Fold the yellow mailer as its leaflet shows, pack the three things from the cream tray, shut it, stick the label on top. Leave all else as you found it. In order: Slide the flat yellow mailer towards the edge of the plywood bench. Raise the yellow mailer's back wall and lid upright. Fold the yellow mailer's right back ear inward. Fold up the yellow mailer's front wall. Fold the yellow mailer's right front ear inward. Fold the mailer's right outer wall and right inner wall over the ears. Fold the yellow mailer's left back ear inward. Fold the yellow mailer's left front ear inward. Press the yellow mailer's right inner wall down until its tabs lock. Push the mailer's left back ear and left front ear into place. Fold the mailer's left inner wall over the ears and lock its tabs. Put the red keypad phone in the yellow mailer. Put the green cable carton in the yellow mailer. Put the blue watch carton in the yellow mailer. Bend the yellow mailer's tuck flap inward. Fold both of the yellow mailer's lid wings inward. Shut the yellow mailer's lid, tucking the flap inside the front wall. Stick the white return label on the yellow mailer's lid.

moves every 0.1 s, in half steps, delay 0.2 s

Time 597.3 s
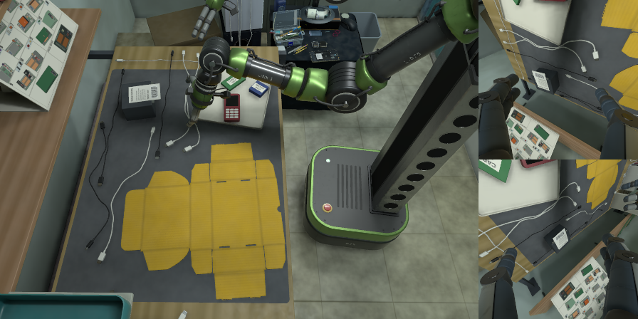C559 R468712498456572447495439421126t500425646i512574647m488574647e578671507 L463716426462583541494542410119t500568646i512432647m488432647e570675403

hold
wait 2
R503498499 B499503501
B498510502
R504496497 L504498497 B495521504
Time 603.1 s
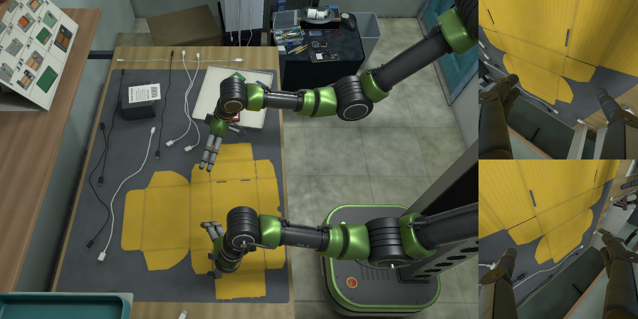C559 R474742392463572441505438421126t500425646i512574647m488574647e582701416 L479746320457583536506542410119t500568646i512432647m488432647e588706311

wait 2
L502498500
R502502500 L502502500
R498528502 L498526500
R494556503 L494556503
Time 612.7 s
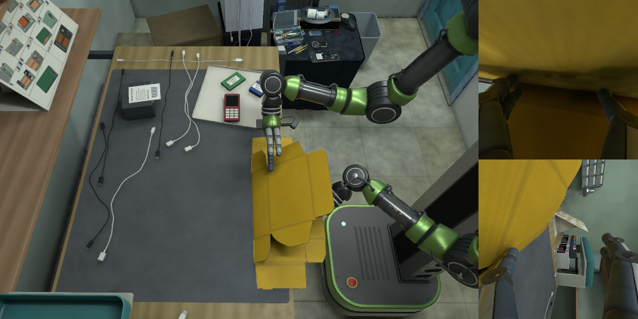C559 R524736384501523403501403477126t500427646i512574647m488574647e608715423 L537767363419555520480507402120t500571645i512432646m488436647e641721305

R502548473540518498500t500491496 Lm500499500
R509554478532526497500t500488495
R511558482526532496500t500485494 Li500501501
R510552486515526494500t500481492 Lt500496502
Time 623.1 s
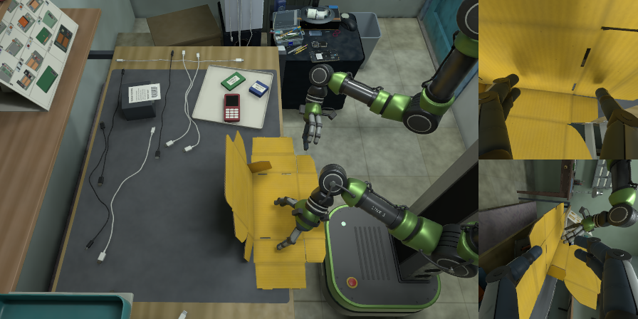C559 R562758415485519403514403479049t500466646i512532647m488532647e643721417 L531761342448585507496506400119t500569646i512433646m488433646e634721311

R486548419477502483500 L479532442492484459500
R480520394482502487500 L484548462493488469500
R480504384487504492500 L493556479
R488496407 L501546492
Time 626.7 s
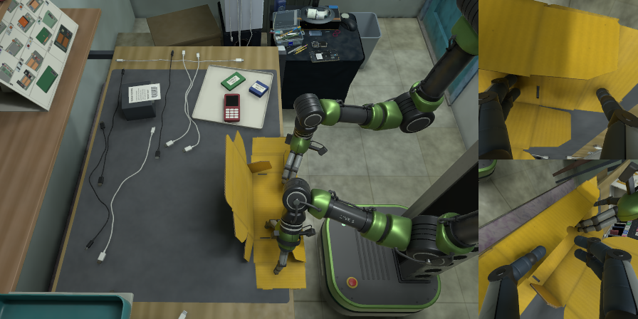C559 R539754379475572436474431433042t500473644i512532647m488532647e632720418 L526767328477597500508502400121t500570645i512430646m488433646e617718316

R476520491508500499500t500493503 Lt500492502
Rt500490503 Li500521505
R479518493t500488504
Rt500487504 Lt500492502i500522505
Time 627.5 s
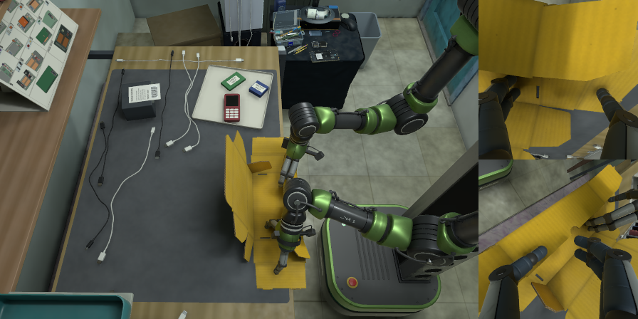C559 R538756379478581445469441426041t500474644i512532647m488532647e625719415 L526767328476597500508502400121t500569645i512430646m488433646e617718316

Rt500480503 Li500525505
Rt500479503
Rt500478503 Lt500490503i500526505
Rt500477503
Rt500476503 Li500527505
Rt500475502
Rt500475502 Li500528505
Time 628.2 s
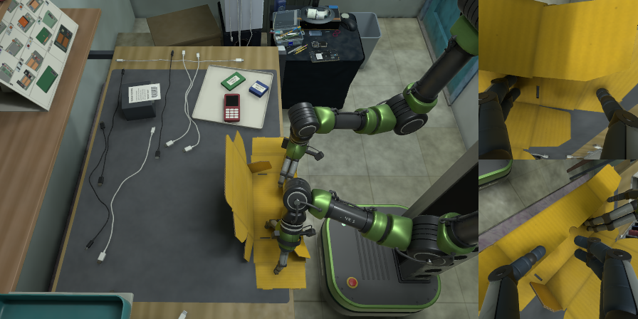C559 R537755378478581445469441426044t500472645i512532647m488532647e624719415 L526767328476597500509502400121t500569645i512430646m488433646e617718316

Rt500474502
Rt500473502 Lt500489503i500529505
Rt500473501 Li500530505
Rt500472501
Rt500471501 Li500531505
Lt500489504
Rt500470501 Lt500488504i500532505
Rt500470500
Rt500469500 Li500533505
Lt500488503
Rt500469500 Li500534505
R486524504494496503500
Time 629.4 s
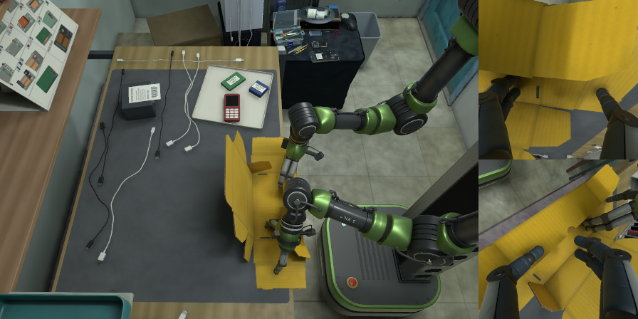C559 R537755378478580445469440426047t500469645i512532647m488532647e624719415 L526767328476597500509502400121t500569646i512430646m488433646e617718316

R495514509481494509500 Li500535505
R506502515468490513500t500469500 Lt500487503
R522490523458488516500t500470499 Li500536505
R537484529454486517500
R551486533454488517500t500480498 Li500537504
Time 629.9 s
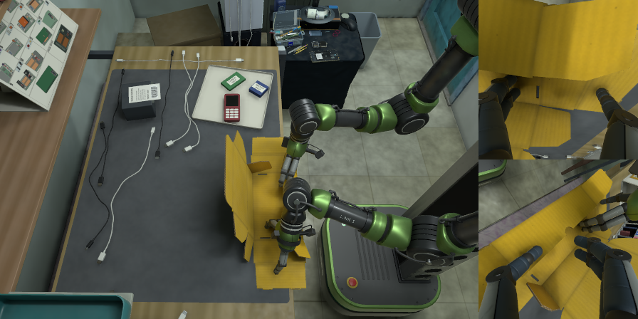C559 R538754378477575438473434430051t500465646i512532647m488532647e627720417 L526767328477597500509502400121t500569645i512430646m488433646e617718316

R562490537454486517500t500491499
R569504544458480517500t500501500 Lt500486503i500537504
R569520556465474520500t500508501 Li500537504
R554542577471468523500t500520501
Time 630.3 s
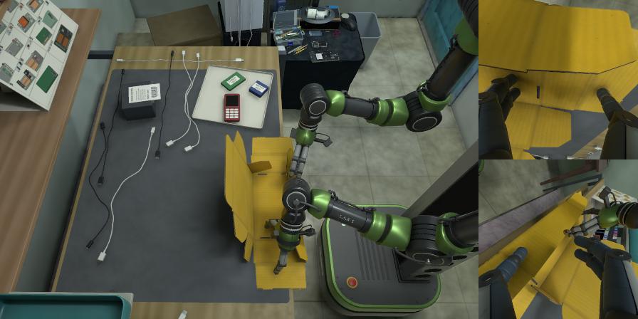C559 R546750383476554419484416448074t500441645i512532647m488532647e640721419 L526767328477597500509502400121t500570645i512431646m488433646e617718316

R537552583479468521500t500521500 Lt500485504i500538504
R518540562486478516500t500517499 Lt500484504
hold
Li500539504
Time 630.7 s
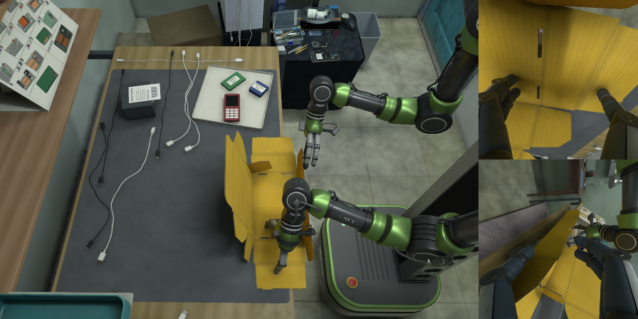C559 R556754395486535407503407464058t500458646i512532647m488532647e647720417 L526767328477597501509503400121t500570645i512431646m488433646e617718316

Lt500483504
hold
Li500540504
Lt500482504
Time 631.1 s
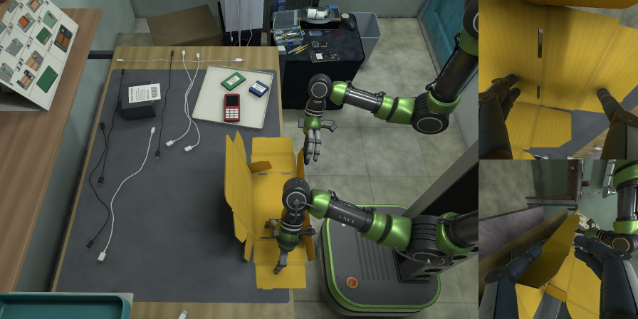C559 R558757399489532406508406467049t500466645i512532647m488532647e646721417 L526767328477597501509503400121t500570645i512431646m488433646e617718316

Lt500482505
R497504496 Li500541504
Lt500481505
hold
Li500542504
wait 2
R469500525499490508500 Lt500481504i500543504
R442498543498482516500
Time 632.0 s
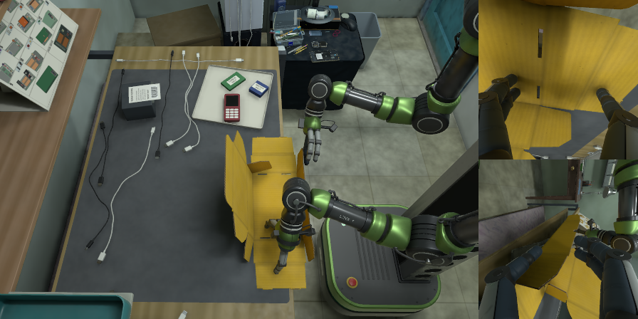C559 R558757399489532406508406467049t500466645i512532647m488532647e646721417 L526767328477597500509502400121t500570645i512431646m488433646e617718316

R415496529504482516500 Lt500480504
R410498491509490509500
R418498452515498504500
R434498425514502502500
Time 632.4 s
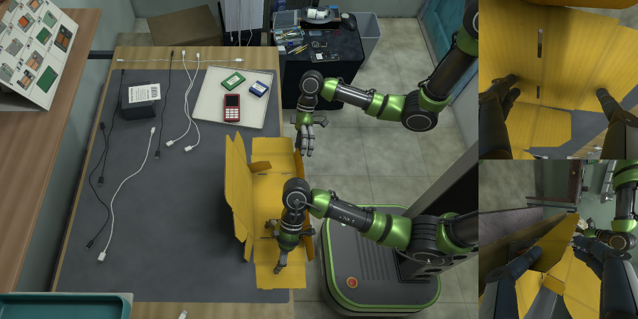C559 R550757404494531405516407469049t500466645i512532647m488532647e637721420 L526767328477597500509502400120t500569645i512431646m488433646e617718316

R460500411
R486500407t500500501
R515500415498502500500 Lt500481505
R537502426492500499500
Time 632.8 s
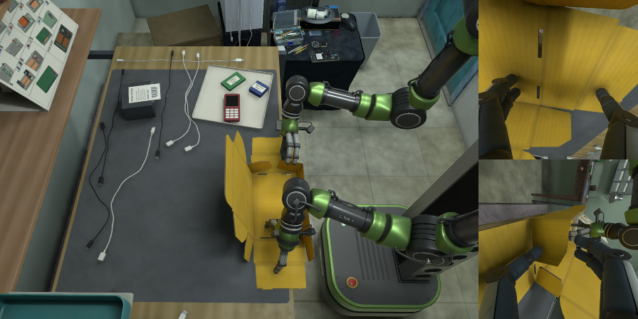C559 R539756394494538408518409462049t500466645i512532647m488532647e629720421 L526767328477597500509502400120t500569645i512431646m488433646e617718316

R548504444488498500500
R547506461488498500500
R533506479
R513506492
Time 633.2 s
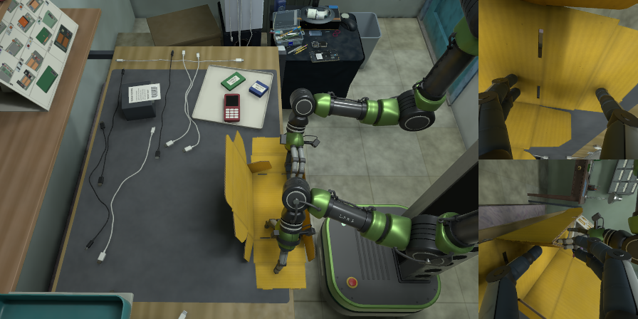C559 R544756381494535407518408464049t500466646i512532647m488532647e635721419 L526767328477597500509502400120t500569646i512431646m488433646e617718316

R475500512506500499500t500501499 Lt500481504
R443496535512502498500 Li500544504
R436494568
R448496587502500500500 Lt500481503
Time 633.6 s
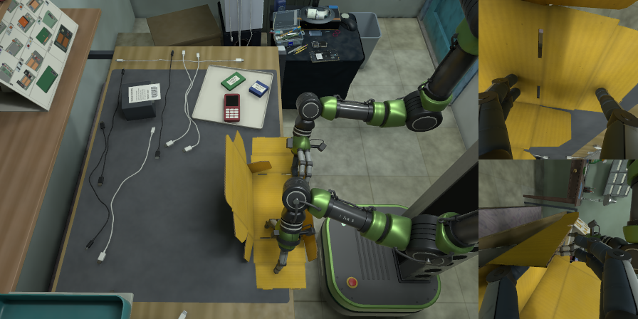C559 R547757379494533406519408467049t500467646i512532647m488532647e639721419 L526767328477597500509502400119t500569646i512431646m488433646e617718316

R470498571
R486500539t500499500
hold
R498500498500500500500 Li500544503
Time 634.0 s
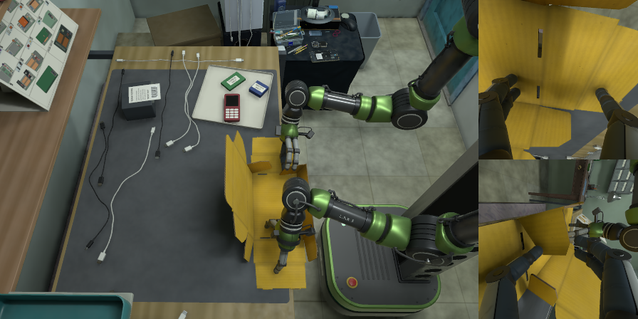C559 R538756392494536407518409464048t500467645i512532647m488532647e629720421 L526767328477597500509502400119t500568646i512431646m488433646e617718316

R497500496
Li500545503
R485484506
R465454524502502498500
R437432528504502497500 Lt500482504
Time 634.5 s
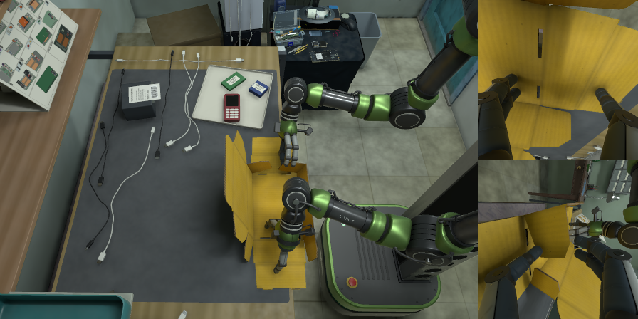C559 R538756394494535407519408464049t500466645i512532647m488532647e628720421 L526767328477597500509502400119t500568645i512431646m488433646e617718316

R411428516506502497500
R403444486508500497500
R409466457508500497500
R434492449
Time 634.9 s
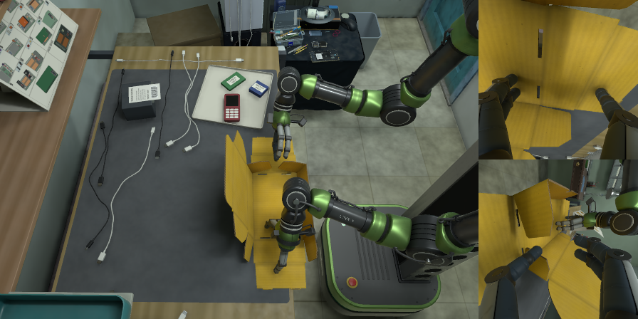C559 R530746397493537407517409463049t500466645i512532647m488532647e619719424 L526767328477597500509502400119t500568645i512431646m488433646e617718316

R464512463 Li500546502
R493524483502502500500
R513526494
R526526498
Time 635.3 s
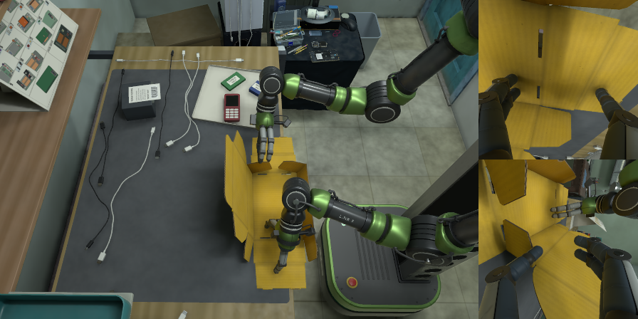C559 R518743391494540408516410460047t500469645i512532647m488532647e608715423 L526767328477597500509502400119t500568645i512431646m488433646e617718316

R530524497t500491502
R526522498t500489502
Rt500488503
R506498497t500488502 Lt500482505
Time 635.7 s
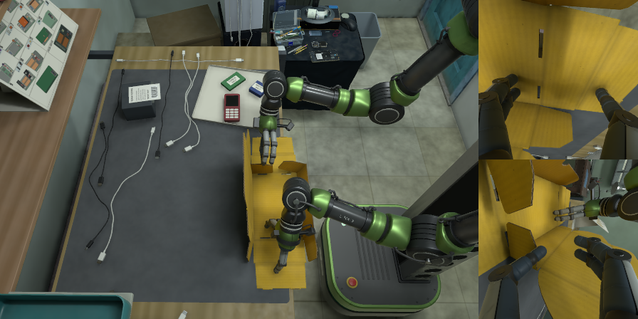C559 R521746391494540409516410459042t500473644i512532647m488532647e612717423 L526767328477597500509502400119t500568645i512432646m488433646e617718316

R504478497t500487502
R518472511t500487501
R542484536496500501500 Lt500482504
R568510550t500501500
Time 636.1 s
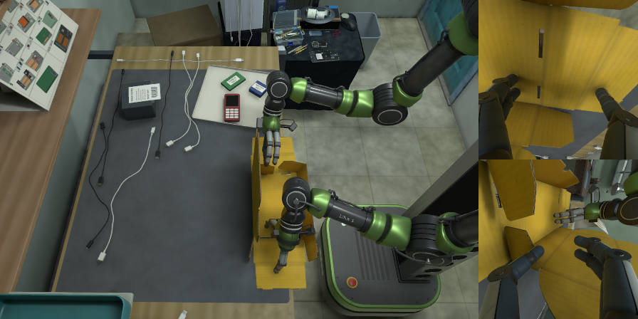C559 R523745391493540409516410459048t500467646i512532647m488532647e614717423 L526767328477597500509502400119t500568646i512432646m488433646e617718316

R588534545494498501500t500506499
R593550528494498501500t500507499
R595558512494498501500
R577552502496498501500
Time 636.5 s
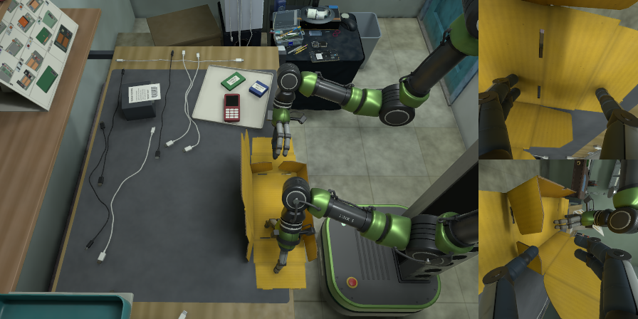C559 R533745398493538408517409461054t500461646i512532647m488532647e622719423 L526767328477597500509502400119t500568646i512432646m488433646e617718316

R546532499
R518514497498500500500t500501500
R502506498 Lt500483503
R498504498500500500500
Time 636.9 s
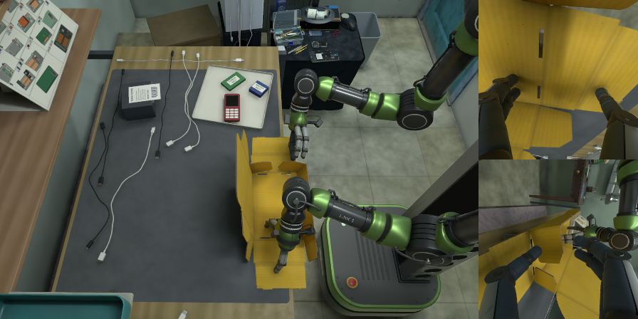C559 R547753400494535407518408464049t500466645i512532647m488532647e635721420 L526767328477597500509502400119t500568646i512432646m488433646e617718316

Li500544502
R499502496 Li500544503
R511508494
R525512492 L505540493
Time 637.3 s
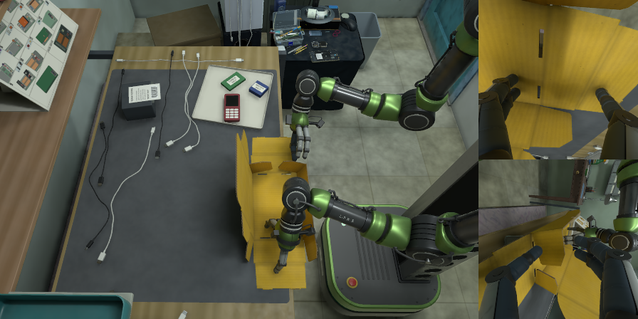C559 R548753400493535407518408465049t500466645i512532647m488532647e636721420 L526767328477597500509502400119t500568645i512432646m488433646e617718316

R537514488499508494500
R542512484498518490500
R546510481496524486500
R545508475496524486500 Lt500483504
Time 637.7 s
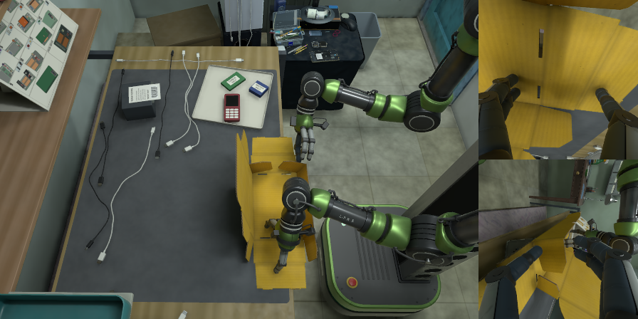C559 R552755399492535407516408464049t500466645i512532647m488532647e640721419 L526767328477597500509502400119t500568645i512432646m488433646e617718316

R529500453497518490500
R506492434
R471476442
R446466466
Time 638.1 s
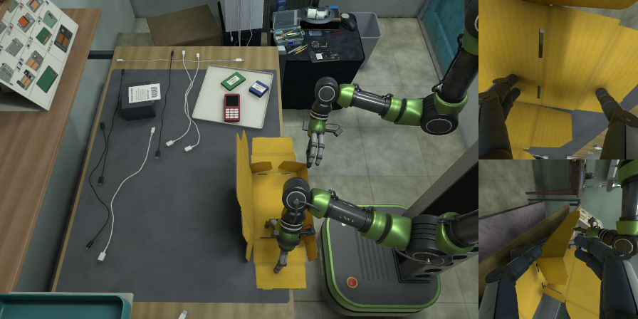C559 R559756394482534408505407465049t500466645i512532647m488532647e651720415 L526767328477597500509502400119t500568645i512432646m488433646e617718316

R450472487 Li500543503
R473488498
R511506508
R538520527
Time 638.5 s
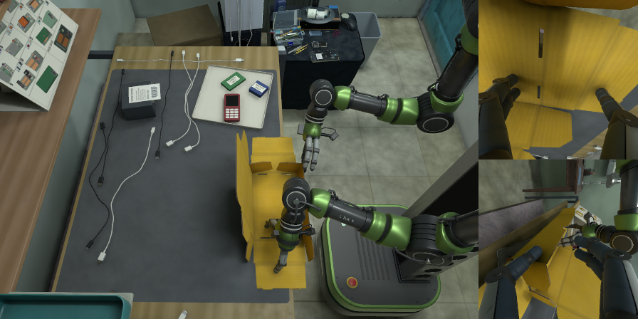C559 R553751388482534408505406465049t500466645i512532647m488532647e648720417 L526767328477597500509502400119t500568645i512432646m488433646e617718316

R539526557498502498500
R525524583492506499500 Lt500484504
R511522599484512498500
R506522604476520500500
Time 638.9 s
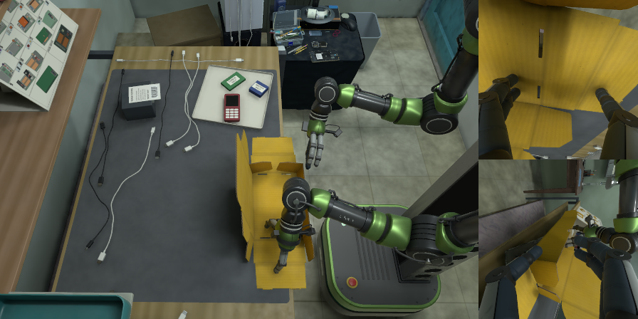C559 R558754395481533407504406466049t500466645i512532647m488532647e651720416 L526767328477597500509502400119t500568645i512432646m488433646e617718316

R505532600469524499500
R506544592467526499500
R503568572467526499500
R501592548467526499500
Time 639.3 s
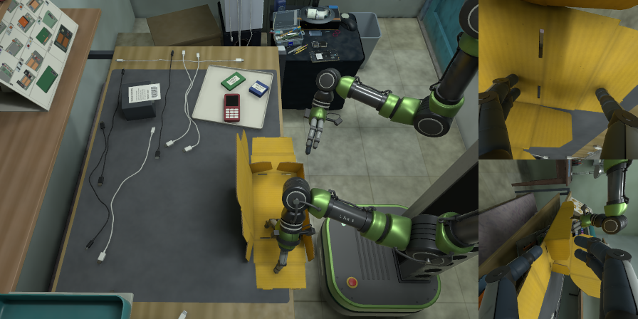C559 R560758412471519406501402480049t500466645i512532647m488532647e648720414 L526767328477597500509502400119t500568645i512432646m488433646e617718316

R500608528467528499500
R498616516467528499500
R490614514467528499500
R475606510469524499500
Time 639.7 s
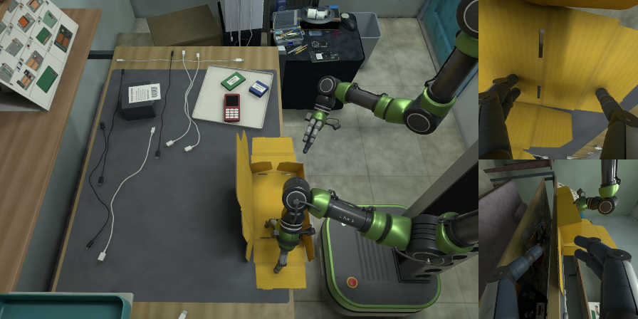C559 R560772421456500410499400501049t500466645i512532647m488532647e642721417 L526767328477597500509502400119t500568646i512432646m488433646e617718316

R444572506479518497500
R421534502 Li500542504
R431510498
hold
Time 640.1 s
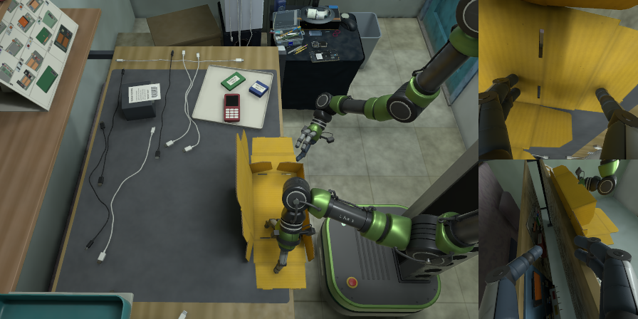C559 R554788424445485418501402518049t500466645i512532647m488532647e631720427 L526767328477597500509502400119t500568646i512432646m488433646e617718316

hold
hold
hold
hold
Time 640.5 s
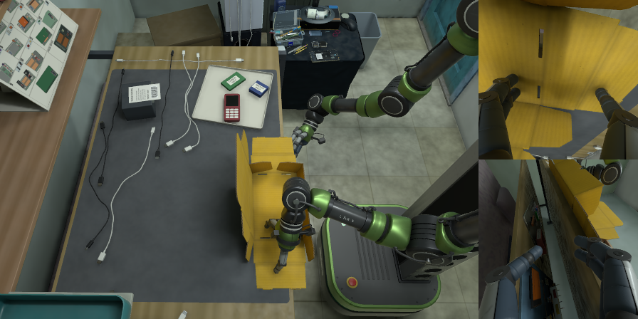C559 R548788424444485418500402518049t500466645i512532647m488532647e625719432 L526767328477597500509502400119t500568646i512432646m488433646e617718316

hold
R498480500 Lt500485504
R496458503502498500500
R496436503508498501500 Li500543503
R492424501516500500500
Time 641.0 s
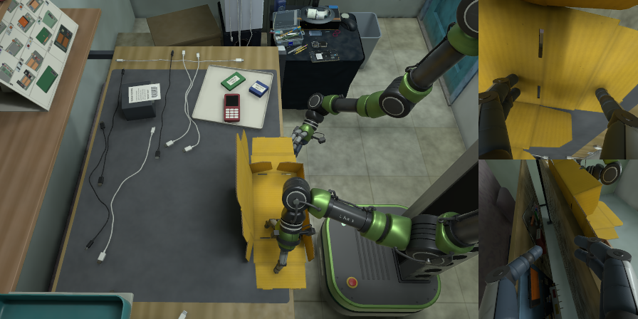C559 R547786424444485418500402518049t500466645i512532647m488532647e625719431 L526767328477597500509502400119t500568646i512432647m488433646e617718316

R487418496522500501500
R480418491526500500500
R481422483529500502500
R483430478527500502500
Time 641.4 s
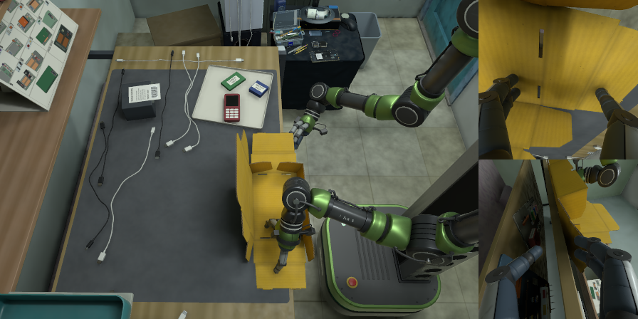C559 R546774425445494417500400508049t500466645i512532647m488532647e634721423 L526767328477597500509502400119t500568646i512432647m488433646e617718316

R478440473520500501500
R471450470512500500500
R461460468i500502500
R456464466 Lt500485503
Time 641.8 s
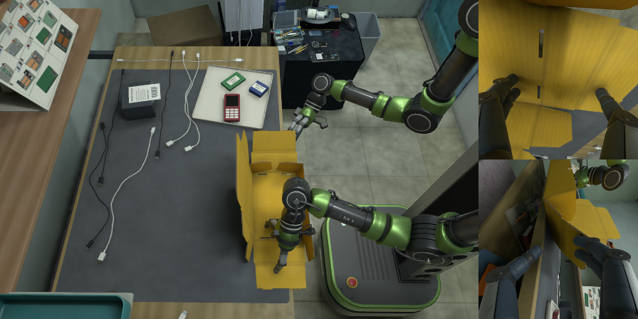C559 R544762421445506417500400493048t500466645i512531647m488532647e642721418 L526767328477597500509502400119t500568646i512432647m488433646e617718316

R466466461500496500500i500503500
R481466454496492499500
R492468449496490499500
R496472446494490499500
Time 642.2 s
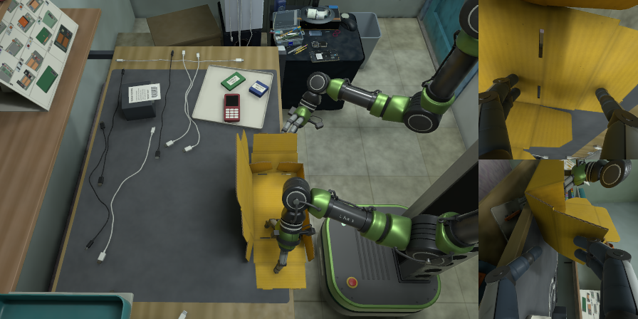C559 R538756416446507416501400492048t500466645i512531646m488532647e641721418 L526767328477597500509502400119t500568646i512432647m488433646e617718316

R496476444494490499500i500503501
R496480444494490499500
R496486446496490499500
R497490452500490500500
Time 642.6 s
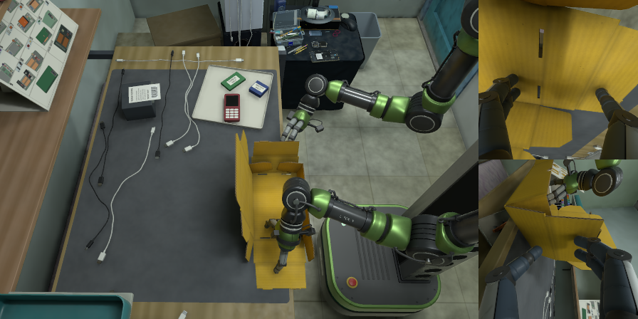C559 R538751407451504413500400495049t500466645i512532646m488532647e642721418 L526767328477597500509502400119t500568645i512432647m488433646e617718316

R496494458510494500500 Li500544503
R496498462522496499500 Lt500486504
R497500470532500499500
R496498476540502500500
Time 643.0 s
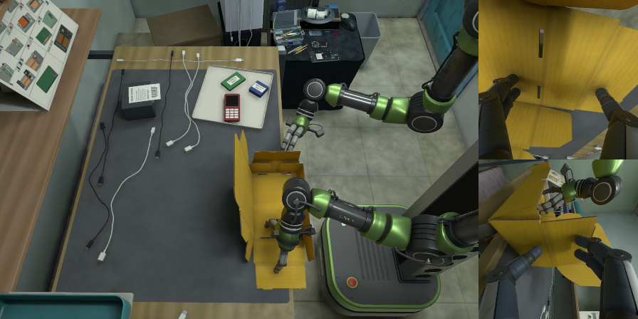C559 R538749399455505411500400494049t500466645i512534647m488532647e642721418 L526767328477597500509502400119t500568645i512432647m488433646e617718316

R497496480545502501500i500499500
R497496480547502501500
R497498482547502501500i500498500
R497500482547502501500i500497499 Lt500485503i500543502
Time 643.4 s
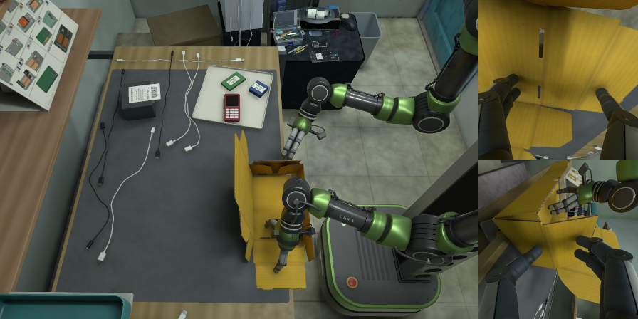C559 R538749396454526415501404471050t500466645i512535647m488532647e646721417 L526767328477597500509502400119t500569646i512433647m488433646e617718316

R497502482545502501500
R495504483544502499500i500496499
R495506483544502499500i500495500
R495508483545500501500i500495500
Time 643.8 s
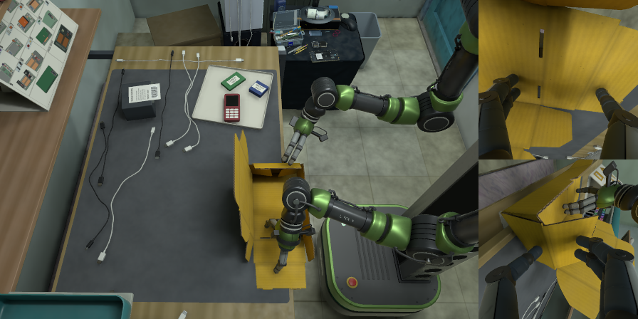C559 R538749393453547425501415447050t500466645i512535646m488532647e648720418 L526767328477597500509503400119t500569645i512432647m488433646e617718316

R496510484543500502500i500495500
R498512484541502502500i500495500
R496512486536502501500
R496514486535502501500i500494500
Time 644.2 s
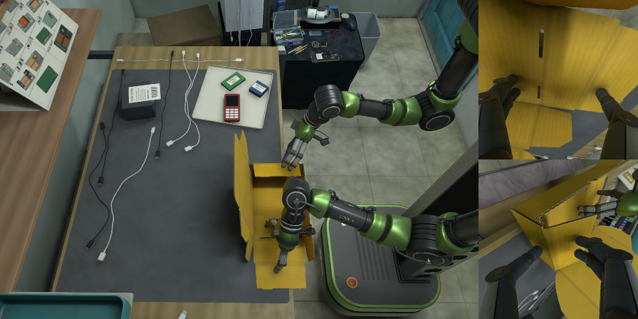C559 R538750392452564439501431427050t500466645i512534647m488532647e648720420 L526767328477597501509503400119t500569645i512432647m488433646e617718316

R496516488533500501500
R496520488531502501500i500495499
R497530490524502500500 Lt500485504
R497540492514502502500
